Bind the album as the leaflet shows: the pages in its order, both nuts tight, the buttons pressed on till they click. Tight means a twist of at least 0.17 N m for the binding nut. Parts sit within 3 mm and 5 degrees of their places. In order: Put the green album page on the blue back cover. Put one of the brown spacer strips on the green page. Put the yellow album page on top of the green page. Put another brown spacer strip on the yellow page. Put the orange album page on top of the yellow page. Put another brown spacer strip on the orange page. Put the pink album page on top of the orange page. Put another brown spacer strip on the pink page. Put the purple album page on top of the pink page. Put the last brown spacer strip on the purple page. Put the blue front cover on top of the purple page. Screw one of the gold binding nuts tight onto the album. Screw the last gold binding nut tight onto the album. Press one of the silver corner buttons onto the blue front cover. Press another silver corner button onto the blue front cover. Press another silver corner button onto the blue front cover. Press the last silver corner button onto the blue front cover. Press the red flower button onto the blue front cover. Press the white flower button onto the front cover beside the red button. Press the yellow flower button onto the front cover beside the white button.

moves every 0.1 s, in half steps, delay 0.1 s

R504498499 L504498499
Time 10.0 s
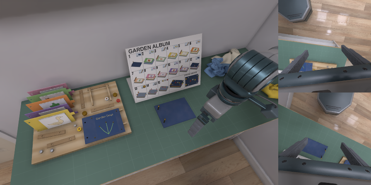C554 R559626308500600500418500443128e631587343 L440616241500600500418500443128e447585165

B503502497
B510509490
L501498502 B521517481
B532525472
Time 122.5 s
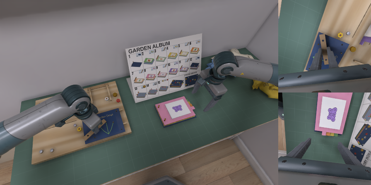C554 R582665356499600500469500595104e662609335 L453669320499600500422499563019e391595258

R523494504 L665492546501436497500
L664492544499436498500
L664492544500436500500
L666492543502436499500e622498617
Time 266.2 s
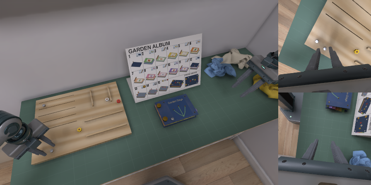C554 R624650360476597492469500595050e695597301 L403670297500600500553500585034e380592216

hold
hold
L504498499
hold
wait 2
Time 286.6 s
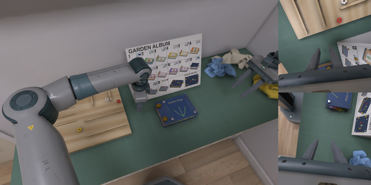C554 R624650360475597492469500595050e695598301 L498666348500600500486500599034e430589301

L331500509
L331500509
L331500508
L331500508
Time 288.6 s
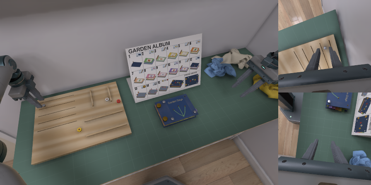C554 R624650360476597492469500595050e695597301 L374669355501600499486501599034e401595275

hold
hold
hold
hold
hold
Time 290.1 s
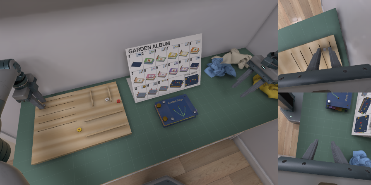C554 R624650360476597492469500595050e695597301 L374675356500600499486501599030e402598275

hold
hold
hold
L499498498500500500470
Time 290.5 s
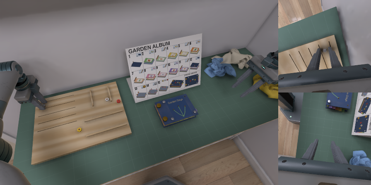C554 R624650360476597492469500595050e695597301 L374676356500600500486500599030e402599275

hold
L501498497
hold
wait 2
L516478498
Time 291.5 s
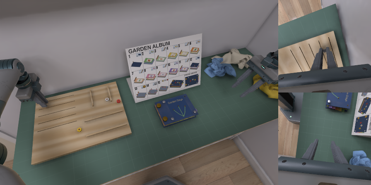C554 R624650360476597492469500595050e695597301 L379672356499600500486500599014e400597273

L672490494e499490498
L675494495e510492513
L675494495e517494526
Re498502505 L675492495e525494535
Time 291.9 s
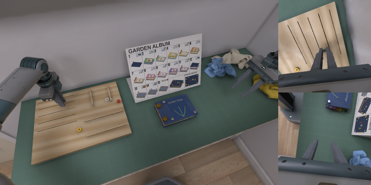C554 R624650360476597492469500595050e695597301 L406670355499600500486500599014e398593271

L676492494e533494545
L676492494e541496553
L675492495e547498559
L675492495e556498566
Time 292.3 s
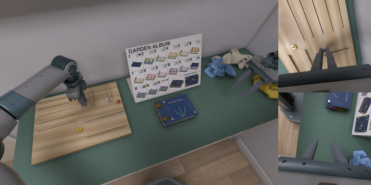C554 R624650360476597492469500595050e695597301 L434669355499600500486500599014e402592276

L673492497e565498571
L672492500e576500577
L672492504e586496580
L672492511e598500584
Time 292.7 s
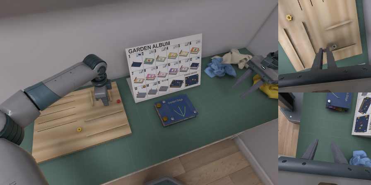C554 R624650360476597492469500595050e695597301 L463668355499600500486500599014e412591287

L672494515e606496581
L672492520
L672494520
L670492522
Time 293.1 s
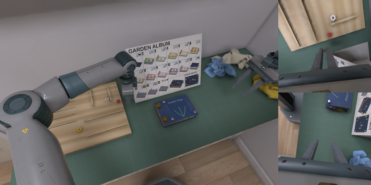C554 R624650360476597492469500595050e695597301 L491667357499600499486501599014e429590301

L670492520e637500563
L670492522
L670490522
L672492521
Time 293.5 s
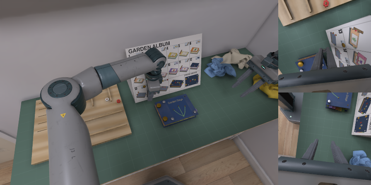C554 R624650360476597492469500595050e695597301 L519666362499600499486501599014e451590312

L670492520e666508533
L670492520e672504521
L661494520e670504510
L631506514
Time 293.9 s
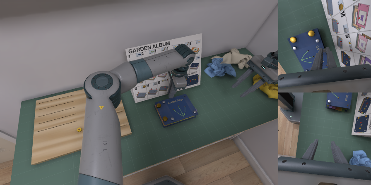C554 R624650360476597492469500595050e695597301 L547665366499600498486501599014e477591318

L591516511
L547516505
L518510501
L504502499
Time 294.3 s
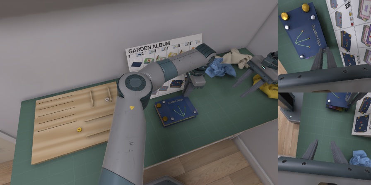C554 R624650360476597492469500595050e695597301 L565667368499600499486501599014e497593318

hold
hold
hold
hold
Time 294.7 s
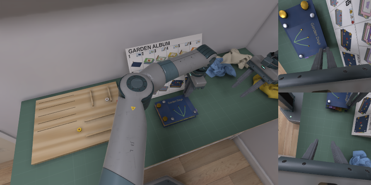C554 R624650360476597492469500595050e695597301 L566668368500600500486500599014e497594318

L497498497
L495498498
hold
hold
hold
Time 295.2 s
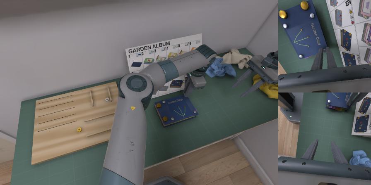C554 R624650360476597492469500595050e695597301 L566668368500600500486500599014e497594318

hold
L500500494
L501502493
L501506493
L500508496
L500512496
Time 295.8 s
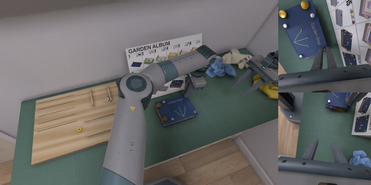C554 R624650360476597492469500595050e695597301 L566668368500600500486500599014e497594318

L499512496
L499514496
L499512498
L499514498
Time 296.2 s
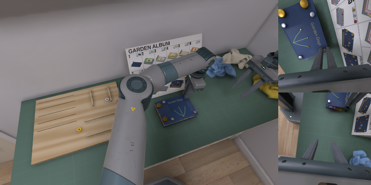C554 R624650360476597492469500595050e695597301 L566670368500600499486500599014e497595318

L499498498
hold
hold
hold
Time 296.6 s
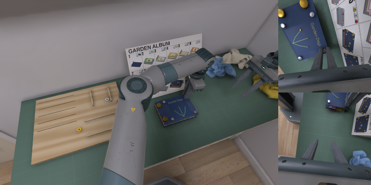C554 R624650360476597492469500595050e695597301 L566671368500600499486501599014e497596318

hold
hold
L499498496
L499502496
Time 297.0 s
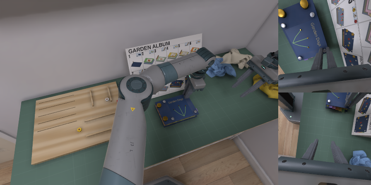C554 R624650360476597492469500595050e695597301 L566671368500600500486500599014e497596318

hold
hold
hold
hold
L499498496502498499514
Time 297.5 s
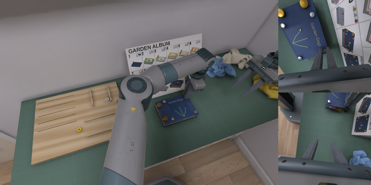C554 R624650360476597492469500595050e695597301 L566671368500600500486500599014e497596318

L499498496502498499511
hold
hold
L495484498
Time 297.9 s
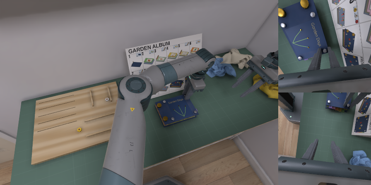C554 R624650360476597492469500595050e695597301 L566671367500600500485500599025e496596318

L490460496
L460450486
L416462473e408474502
L375480462e366480498
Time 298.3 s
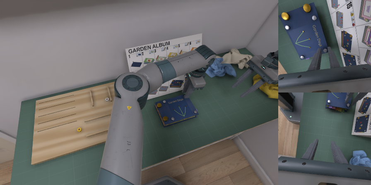C554 R624650360475597492469500595050e695597301 L563666367500600501486499599025e494593318

L351492456
L342498451497500499513
L342500451
L344500450e351496461
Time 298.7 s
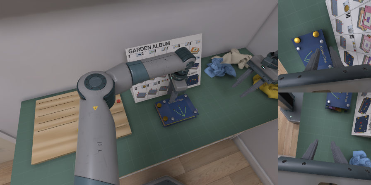C554 R624650360475597492469500595050e695597301 L540665360500600501485499599038e470590317

L344500450
L341502454
L339504459
L340506476
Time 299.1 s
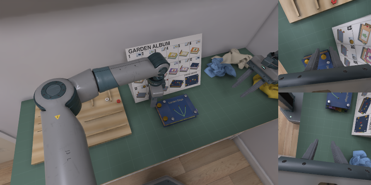C554 R624650360475597492469500595050e695597301 L515665353501600501486499599038e445590309

L343506500e398504440
L348506529e421500448
L354506550
L373508553501500502500
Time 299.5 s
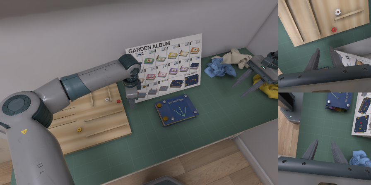C554 R624650360475597492469500595050e695597301 L489666354501600500486500599038e426591299

L404512545
L439514526
L468510513
hold
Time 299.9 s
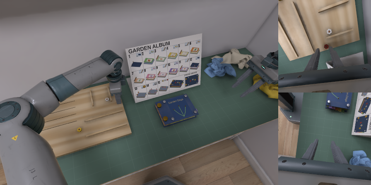C554 R624650360476597492469500595050e695598301 L474669361501600500486500599038e420592295

hold
hold
L500506500500524500496
L500514504500548500500
L500522504500562500500
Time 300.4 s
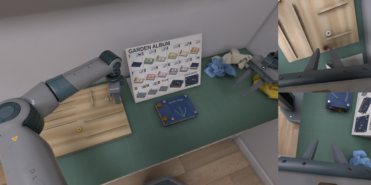C554 R624650360476597492469500595050e695598301 L473669361500600500488500599036e420593295

L500526504500558500500
L501528502500540500500
L500530500e509514507
L499522498
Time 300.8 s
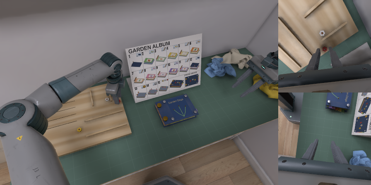C554 R624650360476597492469500595050e695598301 L473673362500600500520500598034e421596296

hold
hold
L499500496503500501466
hold
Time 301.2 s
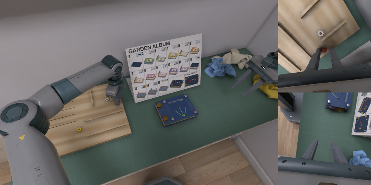C554 R624650360476597492469500595050e695597301 L474676363500600500523500597034e422597296

hold
L497498499500500500500
hold
L499498498
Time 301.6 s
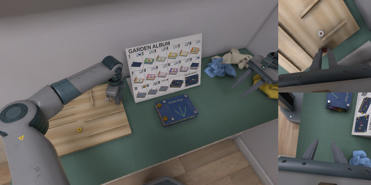C554 R624650360476597492469500595050e695597301 L473676362500600501523500597019e421597296

hold
hold
L511478489500502500500
L529460480500506500500
L567454458500514500500
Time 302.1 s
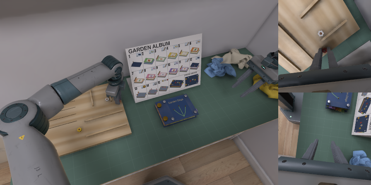C554 R624650360476597492469500595050e695597301 L474676362500600500523500597019e421596296

L605466439500522500500
L637478434500528500500e551486536
L654482443499532498500e574492550
L660482459497532499500e595492559
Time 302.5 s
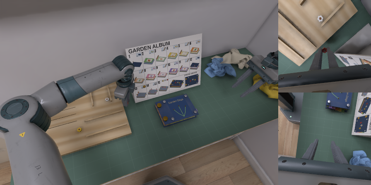C554 R624650360476597492469500595050e695597301 L488670355499600501533499594019e425593298

L665482471497532499500e608494560
Re498506505 L666484479499532498500e621492561
L666484483502532499500
L665482486502532499500
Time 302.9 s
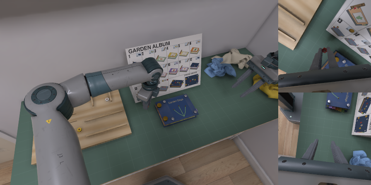C554 R624650360476597492469500595050e695598301 L515668349499600500550500587019e441591308

L657488484502532499500
L626500486499524498500
L586512489499518498500
L545514493
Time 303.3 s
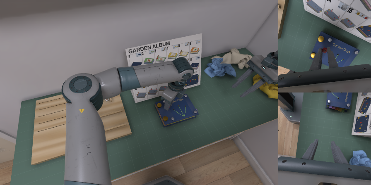C554 R624650360476597492469500595050e695597301 L541666347499600500564500577019e462591315

hold
L506502498
L501500497502500499500
hold
